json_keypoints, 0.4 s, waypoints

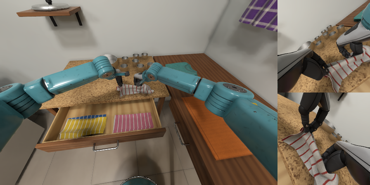R 672 8 799, 4 11 -99, 87 48 8, 7, tips 15 36 125, 21 57 126, 4 58 125. L 641 112 850, 3 -13 -99, -99 -13 -1, 0, tips 17 -43 122, 20 -57 125, 3 -54 123. Base. Head 0 47. Camera 194 0 1255, 68 0 -73, 0 -100 0
{"right": {"points": [667.6, -5.1, 918.6, 660.4, 1.4, 798.3, 683.5, 14.0, 800.5], "thumb": [14.9, 35.8, 124.9], "index": [20.9, 57.0, 125.7], "middle": [4.4, 57.7, 125.3]}, "left": {"points": [637.2, 128.3, 968.8, 630.7, 110.8, 849.9, 650.5, 113.4, 850.1], "thumb": [17.4, -42.6, 122.0], "index": [20.2, -56.9, 124.9], "middle": [3.2, -53.8, 123.2]}, "base": [0.0, 0.0, 0.000], "head": [0.000, 0.819]}

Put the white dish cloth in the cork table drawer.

{"right": {"points": [667.2, -4.9, 910.9, 659.8, 1.5, 790.5, 683.2, 14.3, 792.7], "thumb": [14.8, 36.3, 124.4], "index": [21.0, 56.9, 125.7], "middle": [4.3, 58.0, 125.4]}, "left": {"points": [637.2, 128.4, 968.9, 630.7, 110.9, 849.9, 650.5, 113.5, 850.2], "thumb": [19.6, -67.3, 109.1], "index": [19.7, -36.1, 115.3], "middle": [4.5, -47.0, 119.8]}, "base": [-0.1, 0.1, 0.000], "head": [0.000, 0.822]}
